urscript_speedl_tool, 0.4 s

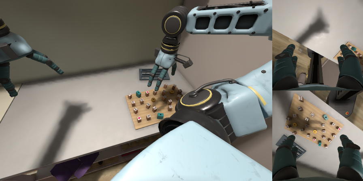R 115 326 353, 0 100 0, -68 0 -74, 112, tips 19 -66 131, 19 66 131, -19 66 131, -19 -66 131. L -320 234 255, 0 100 0, 68 0 74, 112, tips 19 66 131, 19 -66 131, -19 -66 131, -19 66 131. Base. Camera 1356, 0 76 65, 100 0 0

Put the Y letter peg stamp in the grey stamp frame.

speedl(in_tool([-0.001, 0.000, 0.000, 0.00, 0.00, 0.00]), a=5) # right
rq_move(0) # right
set_thumb([0.000, 0.000, 0.000]) # right
set_index([0.000, 0.000, 0.000]) # right
set_middle([0.000, 0.000, 0.000]) # right
set_ring([0.000, 0.000, 0.000]) # right
speedl(in_tool([0.001, 0.001, 0.000, 0.00, 0.00, 0.00]), a=5) # left
rq_move(0) # left
set_thumb([0.000, 0.000, 0.000]) # left
set_index([0.000, 0.000, 0.000]) # left
set_middle([0.000, 0.000, 0.000]) # left
set_ring([0.000, 0.000, 0.000]) # left
set_base([0.019, -0.061, 0.432])
